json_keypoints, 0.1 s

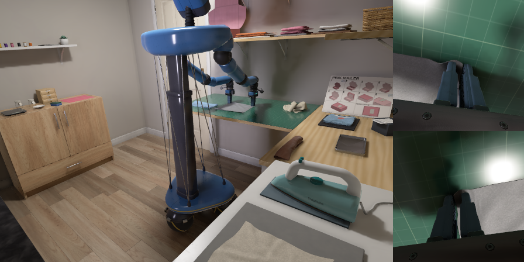R 690 -123 813, -3 0 -100, -100 -4 3, 12. L 677 120 813, -4 0 -100, 100 4 -4, 10. Base. Camera -1202 -1094 1380, 70 62 -36, 65 -76 -6
{"right": {"points": [693.8, -122.5, 933.3, 706.0, -122.0, 812.9, 674.2, -123.2, 813.9]}, "left": {"points": [681.1, 119.5, 933.4, 692.1, 120.3, 812.9, 661.7, 119.1, 814.0]}, "base": [0.0, 0.0, 0.000]}

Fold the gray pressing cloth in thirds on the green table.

{"right": {"points": [694.0, -123.5, 929.7, 703.3, -123.3, 809.3, 676.4, -124.3, 810.3]}, "left": {"points": [681.1, 119.5, 930.7, 690.7, 120.3, 810.4, 664.5, 119.3, 811.2]}}
